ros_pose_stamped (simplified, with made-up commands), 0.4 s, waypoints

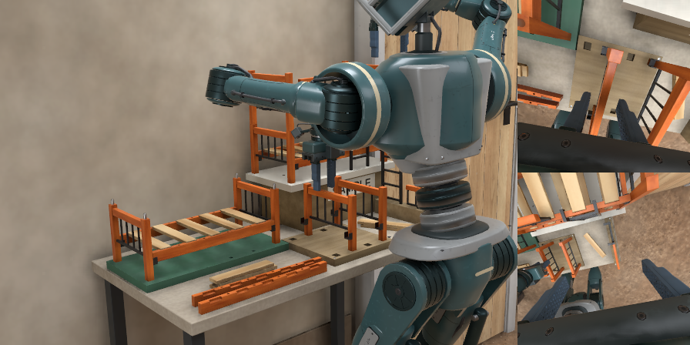R 389 -288 1281, -1 0 -100, 0 -100 0, 110. L 336 21 955, 0 0 -100, 1 -100 0, 40. Base. Camera -958 1200 1406, 78 -58 -23, -60 -80 -4
right_pose: {position: {x: 0.3889, y: -0.2880, z: 1.2813}, orientation: {x: -1.000, y: 0.000, z: 0.003, w: 0.001}}
right_gripper: {position: 0.1100}
left_pose: {position: {x: 0.3356, y: 0.0211, z: 0.9552}, orientation: {x: 1.000, y: 0.006, z: 0.001, w: 0.000}}
left_gripper: {position: 0.0397}
base: {forward: 0.0000, left: 0.0000, turn_left: 0.000}

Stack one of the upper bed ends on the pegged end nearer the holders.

left_pose: {position: {x: 0.3358, y: 0.0212, z: 0.9117}, orientation: {x: 1.000, y: 0.003, z: -0.003, w: 0.002}}
base: {forward: 0.0000, left: -0.0001, turn_left: 0.000}
